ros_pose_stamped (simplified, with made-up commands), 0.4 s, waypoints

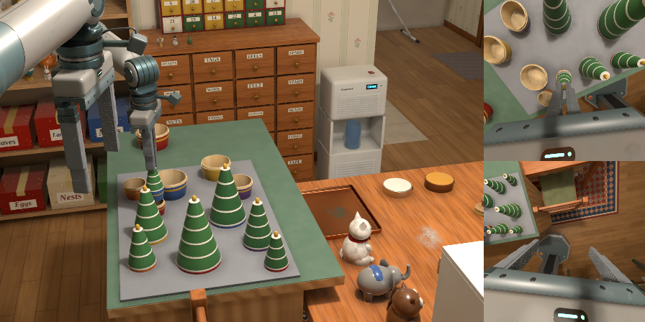R 510 -110 480, 0 0 -100, 0 -100 0, 128. L 408 471 162, 0 0 -100, 0 -100 0, 8. Base. Camera 874 -953 947, -14 87 -47, 99 14 -3
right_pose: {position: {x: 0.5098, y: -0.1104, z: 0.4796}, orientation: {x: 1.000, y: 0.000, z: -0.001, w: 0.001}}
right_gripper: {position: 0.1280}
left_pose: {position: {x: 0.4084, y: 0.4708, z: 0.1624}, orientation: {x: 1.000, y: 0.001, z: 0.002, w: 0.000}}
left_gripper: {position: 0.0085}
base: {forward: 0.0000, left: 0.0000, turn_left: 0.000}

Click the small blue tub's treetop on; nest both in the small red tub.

right_pose: {position: {x: 0.5109, y: -0.1108, z: 0.4790}, orientation: {x: 1.000, y: 0.000, z: -0.001, w: 0.000}}
left_pose: {position: {x: 0.4030, y: 0.4730, z: 0.1589}, orientation: {x: 1.000, y: 0.000, z: 0.000, w: 0.000}}
left_gripper: {position: 0.0004}
base: {forward: 0.0000, left: -0.0001, turn_left: 0.000}
